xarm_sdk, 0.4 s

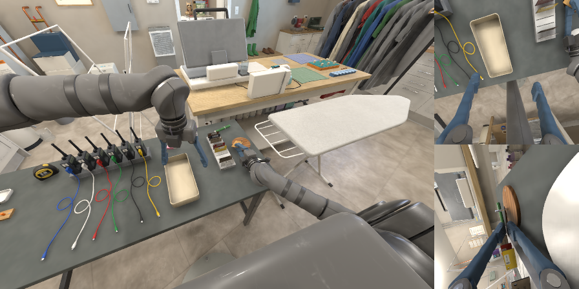R 585 -321 29, 96 -2 -26, -26 1 -96, 4. L 415 -22 232, 0 0 -100, -39 -92 0, 124. Camera 96 -26 628, 65 -23 -72, -33 -94 0
right.set_servo_cartesian([584.9, -321.4, 28.8, -105.4, 0.0, -91.1])
right.set_gripper_position(29)
left.set_servo_cartesian([415.3, -22.4, 232.5, 179.9, 0.0, -22.7])
left.set_gripper_position(850)

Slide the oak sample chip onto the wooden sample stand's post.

right.set_servo_cartesian([584.9, -321.4, 28.9, -105.4, 0.0, -91.1])
right.set_gripper_position(103)
left.set_servo_cartesian([415.3, -22.4, 232.4, 179.9, 0.0, -22.7])
